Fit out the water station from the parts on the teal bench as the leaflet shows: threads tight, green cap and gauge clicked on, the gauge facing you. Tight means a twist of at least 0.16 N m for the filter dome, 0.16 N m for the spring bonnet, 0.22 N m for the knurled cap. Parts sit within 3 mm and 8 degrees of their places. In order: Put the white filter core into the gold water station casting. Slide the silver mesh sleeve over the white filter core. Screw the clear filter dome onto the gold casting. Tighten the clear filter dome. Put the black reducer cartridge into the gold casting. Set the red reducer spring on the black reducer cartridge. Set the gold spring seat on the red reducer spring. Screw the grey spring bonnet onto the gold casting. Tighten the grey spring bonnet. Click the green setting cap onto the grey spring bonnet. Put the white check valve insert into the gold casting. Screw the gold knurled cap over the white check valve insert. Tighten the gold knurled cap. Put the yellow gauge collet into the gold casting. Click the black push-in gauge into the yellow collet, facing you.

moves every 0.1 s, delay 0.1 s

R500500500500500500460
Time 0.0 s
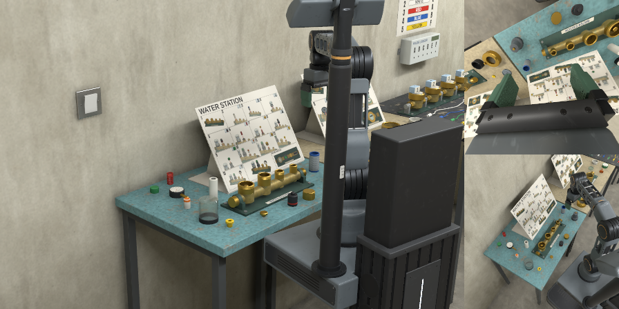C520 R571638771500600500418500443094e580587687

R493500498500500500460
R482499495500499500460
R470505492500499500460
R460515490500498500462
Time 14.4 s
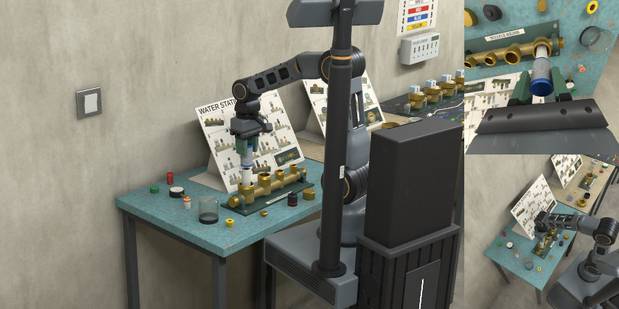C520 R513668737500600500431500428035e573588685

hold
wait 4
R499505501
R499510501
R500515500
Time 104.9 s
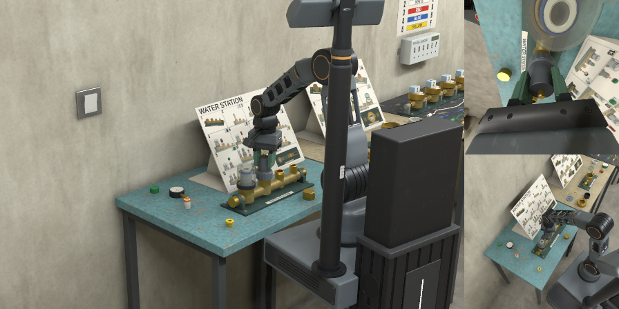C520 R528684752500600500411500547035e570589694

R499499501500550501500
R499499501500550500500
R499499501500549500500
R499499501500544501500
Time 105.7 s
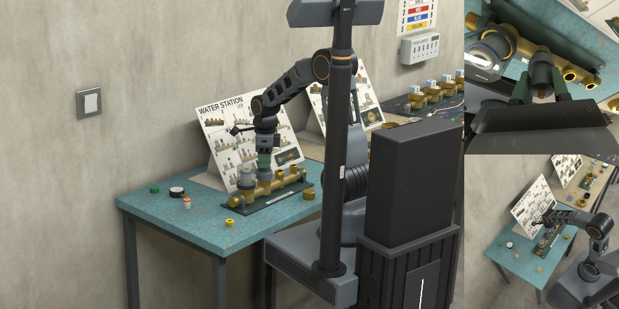C520 R527684752500600500513500599035e570589694

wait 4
R500499501500502500510
hold
hold
hold
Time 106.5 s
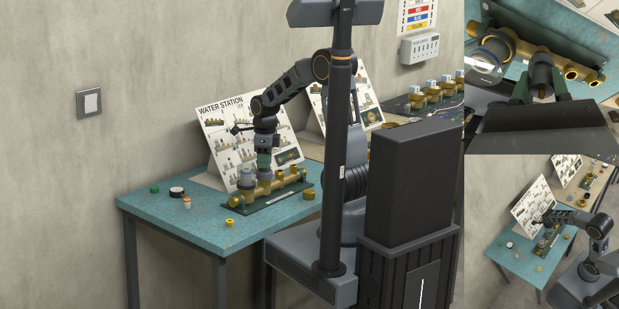C520 R527684752500600500518500598035e570589694

hold
hold
R500492500502501502500
R500479501505501504500
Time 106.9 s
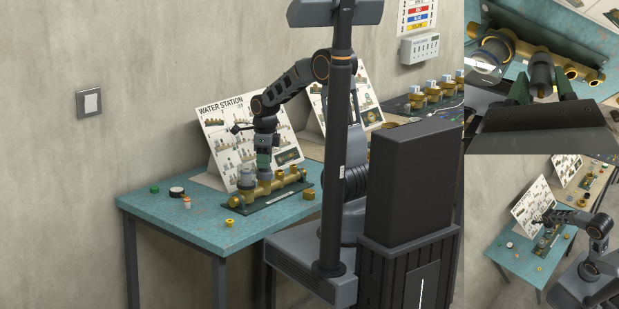C520 R527683753500600500520500598045e570589694

R496471501507498505500
R490472501507492504500
R479481503505483501500
R467495504502474498500
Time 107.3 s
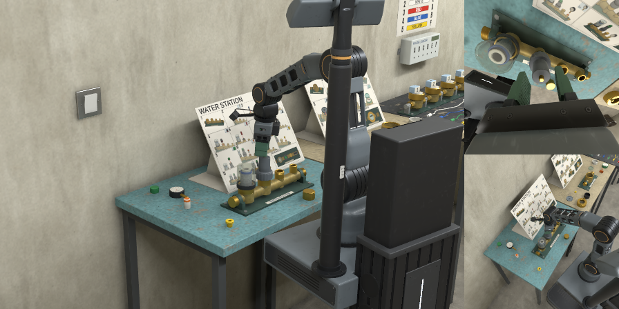C520 R524672753493599510512491599045e575588687

R458506504500467495500
R455512504499464494500
R454514504500465495500
R453515504500465495500
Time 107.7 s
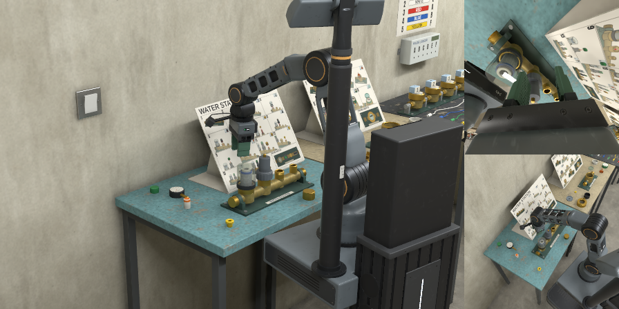C520 R506675755496600507462492592045e565591696

R452516504500464495500
R452516504500464496500
R452516505501465497500
R450516505501465498500
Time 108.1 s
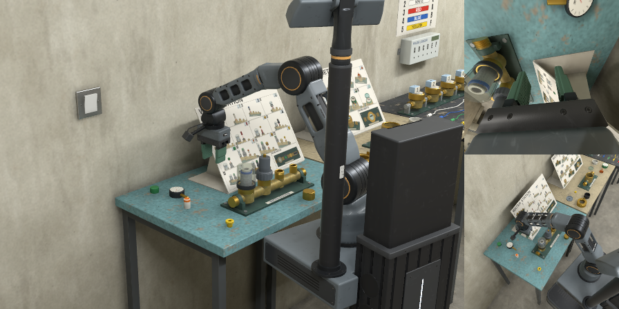C520 R485681757500600506419497559045e549599705

R449517505502465498500
R450517505503466499500
R450517506503467500500
R450518507504467500500
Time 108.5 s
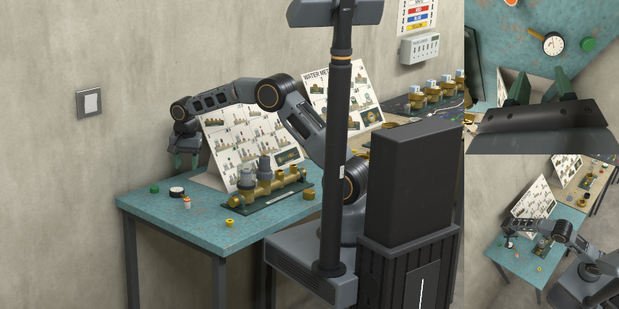C520 R462689759500600509400499510045e533612710

R453520506505469500500
R458522506505473501500
R468522506504481501500
R480520506503489501500
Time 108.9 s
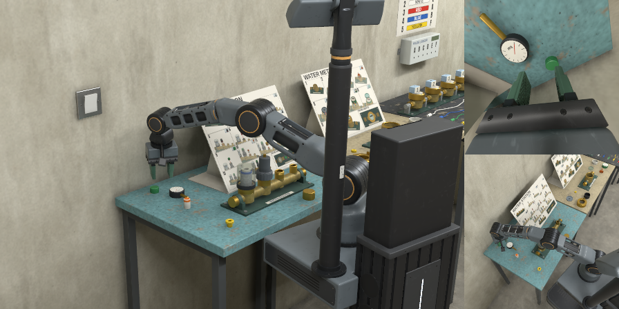C520 R443698761495599514406500466045e519632713

R490515504501495501500
R496509502500498501500
R499505502
R500502501
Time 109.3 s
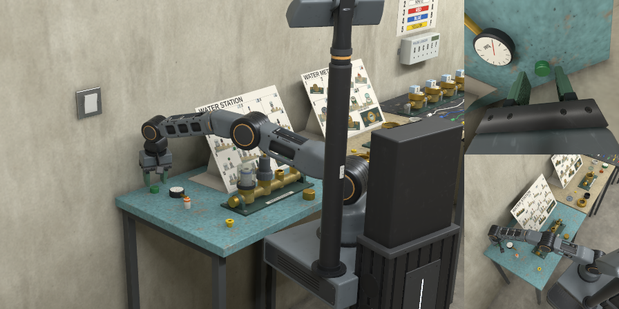C520 R438704763493599515409500459045e515642714

hold
hold
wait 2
R499508501
R498516503500500500460
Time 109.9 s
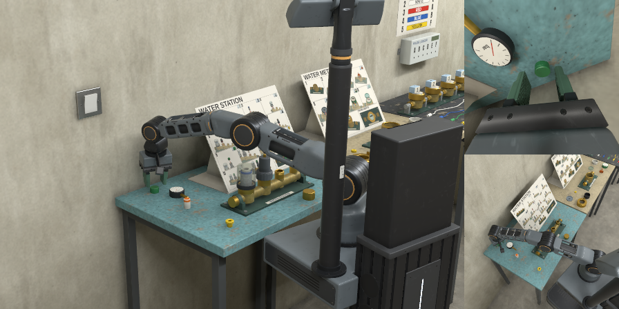C520 R438704763493599515409500459045e515642715

R498516503500500500460
R499510502500500500460
R500504501500500500460
hold
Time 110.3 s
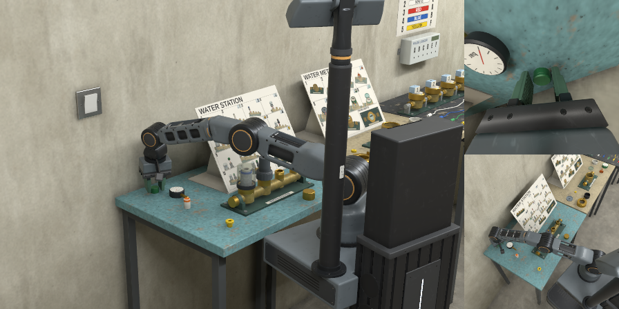C520 R438710764493599515409500459031e514647715

hold
hold
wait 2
R504487500
R509473499500498500500
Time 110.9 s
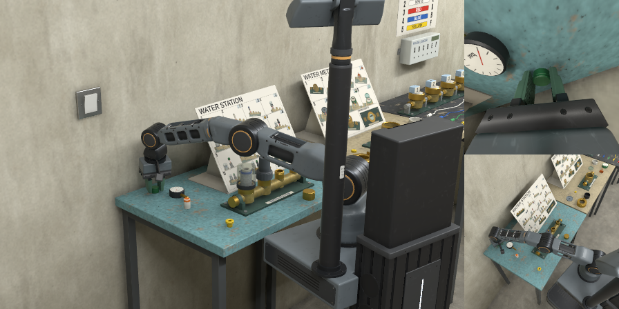C520 R438710764493599515409500459029e514647716

R522465496499496499500
R536467494498494496500
R544470494497492495500
R547474494496491496500
